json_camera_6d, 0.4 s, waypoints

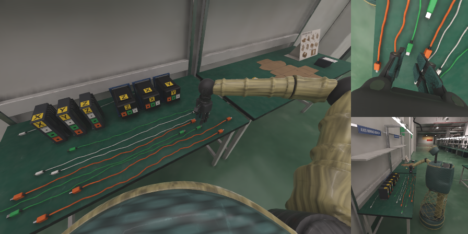R 163 10 803, 3 68 73, -49 -63 60, 32. Base. Head -8 47. Camera 679, 0 -68 -73
{"arm": {"position": [0.163, 0.010, 0.803], "rotation": [-0.871, 0.376, -0.316, -0.490, -0.630, 0.602], "gripper": 0.032}, "base": [0.000, 0.000, 0.000], "head": [-0.138, 0.818]}

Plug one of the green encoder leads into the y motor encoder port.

{"arm": {"position": [0.165, 0.028, 0.823], "rotation": [-0.870, 0.377, -0.317, -0.492, -0.632, 0.599], "gripper": 0.031}, "base": [0.000, 0.000, 0.000], "head": [-0.133, 0.814]}
